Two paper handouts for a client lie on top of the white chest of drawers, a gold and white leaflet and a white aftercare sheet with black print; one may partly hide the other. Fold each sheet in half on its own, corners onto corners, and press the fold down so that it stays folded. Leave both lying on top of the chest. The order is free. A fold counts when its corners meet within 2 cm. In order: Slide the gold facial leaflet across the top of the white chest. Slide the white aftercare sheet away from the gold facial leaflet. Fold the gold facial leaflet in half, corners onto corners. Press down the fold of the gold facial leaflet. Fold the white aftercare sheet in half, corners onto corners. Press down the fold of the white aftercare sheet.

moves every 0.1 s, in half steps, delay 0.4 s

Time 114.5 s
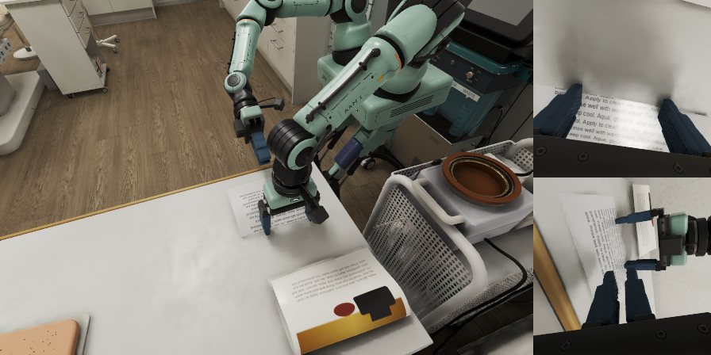C548 R495618369531536412512407466014e496565486 L508632334500600500406500467094e563542373

R500536466
R503548462500502500500
R502544470
R501538484
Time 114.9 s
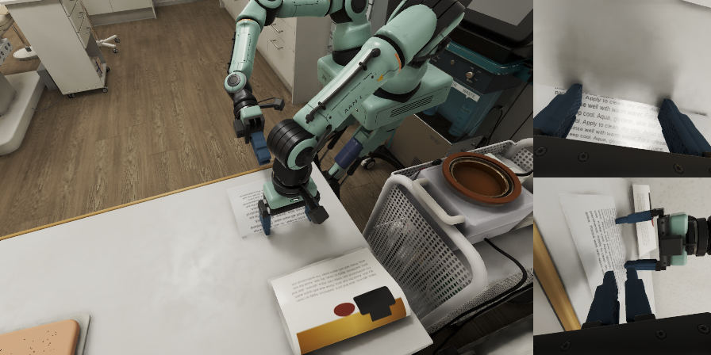C548 R495618369531536412512407466014e496565486 L508632334500600500406500467094e563542373

R500530491
R500522496
R500518496 L503520496
L503510496
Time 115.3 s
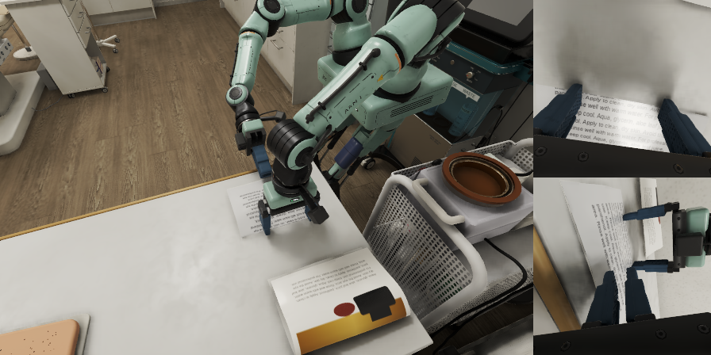C548 R496625364530536411511407466014e498572481 L508632334500600500406500467094e563542373

R499510498 L504496498
L508486503
L515476508499502498500
L530480514
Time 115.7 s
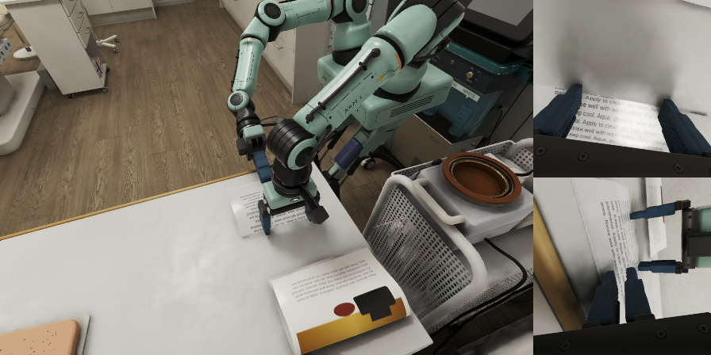C548 R496628363530535411512406467013e498575480 L508632334500600500406500467094e563542373

L541494513500502500500
L539510509
L525522505
L511528503
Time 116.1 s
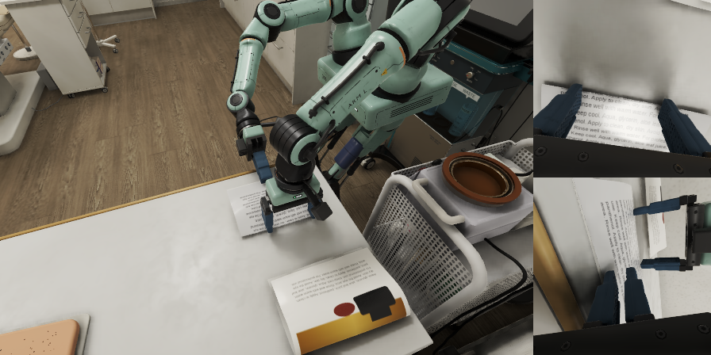C548 R496628363530535411511406467013e498575480 L510629334501600500405501468094e564540374

L504532500
L502524499
L502520499
L502508499
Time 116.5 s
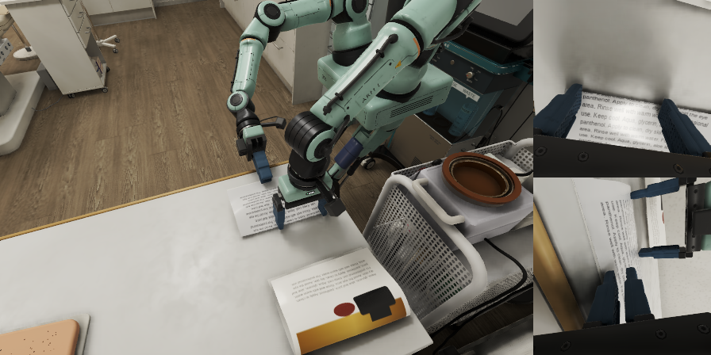C548 R496628363530535411511406467013e498575480 L515631336500600500405500468094e568535374

L499496498
L486484496
L468476490
L436478482
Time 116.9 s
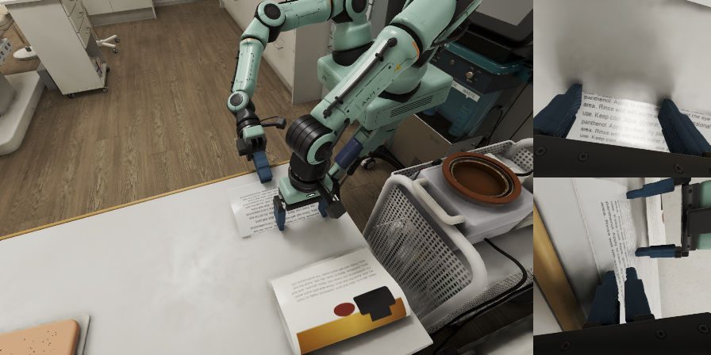C548 R496628363530535411511406467013e498575480 L516632336500600500405500468094e568536374

L415488475
L414500473
L426510475
L453518484
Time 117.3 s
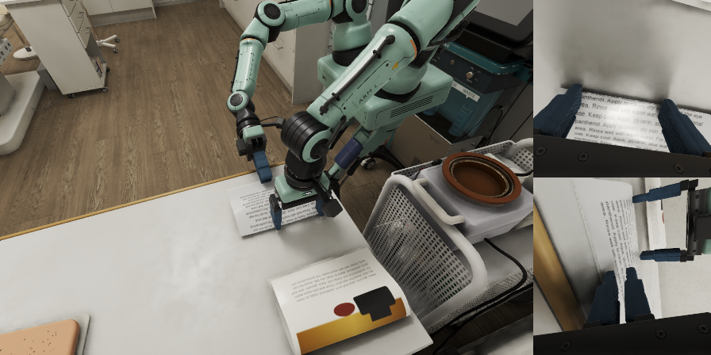C548 R496628363530535411511406467013e498575480 L512629335500600500405500468094e567537374

L475524491
L490528494
L498530496
L501522497
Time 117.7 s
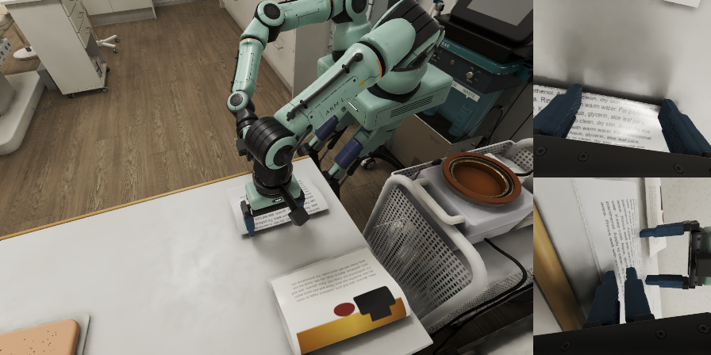C548 R496628363530535411511406467013e498575480 L498629331501600501405501468094e557548374

L501520497
L501512497
L501502497
L501496497
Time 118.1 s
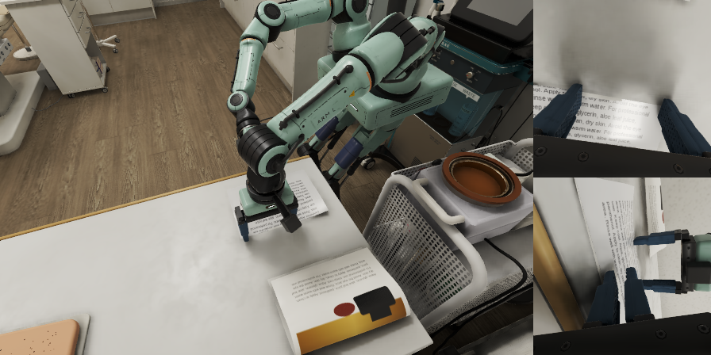C548 R496628363530535411511406467013e498575480 L496632330500600500405500468093e553553374

L501488497
L503480501
L503472505
L507468510
L512466514
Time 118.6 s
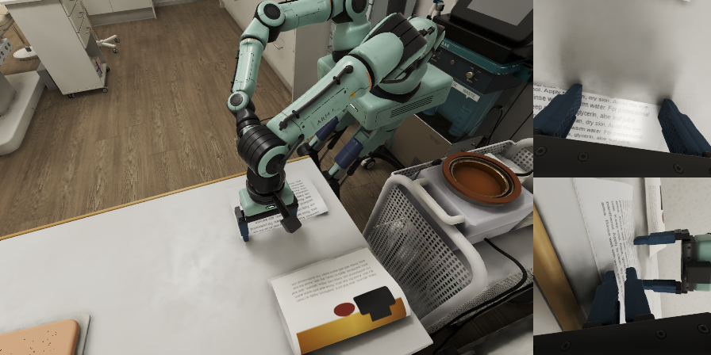C548 R496628363530535411511406467013e498575480 L496632330500600501405500468094e553553374

L519460519
L522454525
L523444531
L522436534
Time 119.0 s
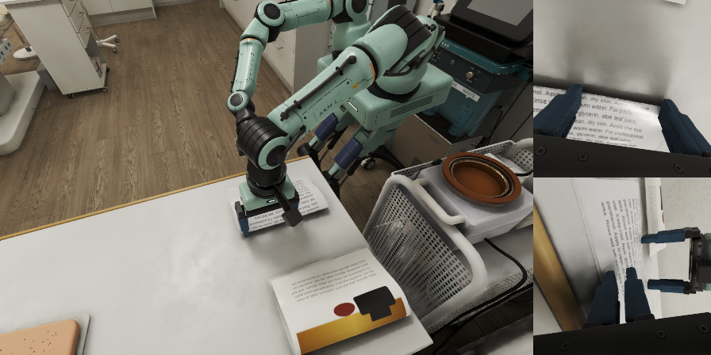C548 R496628363530535411511406467013e498575480 L497627331500600500405500468094e554550374

L519430540
L512434541
L507456530
L503480514
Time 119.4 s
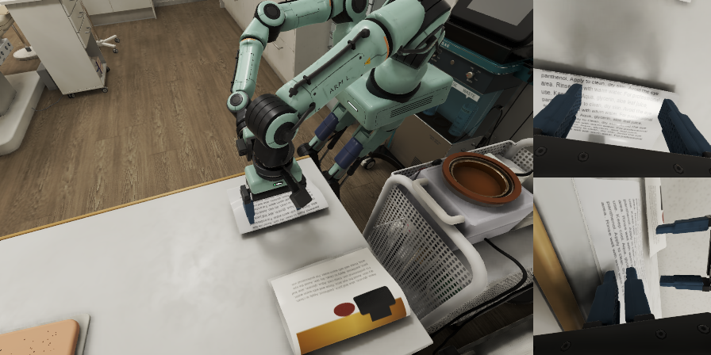C548 R496628363530535411511406467013e498575480 L501618336500600500405500468094e561537377

hold
hold
hold
R500504500 L496492518
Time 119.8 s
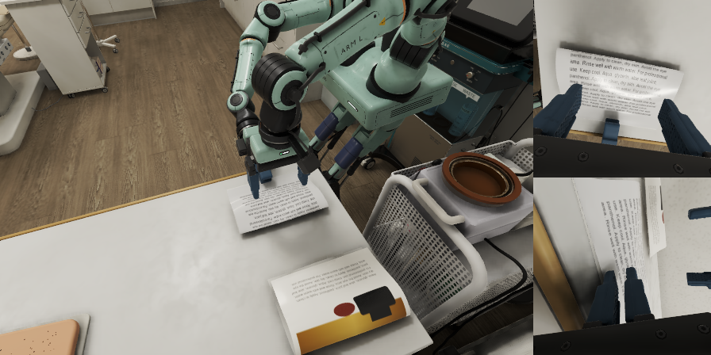C548 R496628363530535411511406467013e498575480 L503608342500600500405500468094e564530380

R500500500 L493482538
R500496500 L489478556
R498492501 L490484562
R498486501 L489490560
R499480503 L489492557
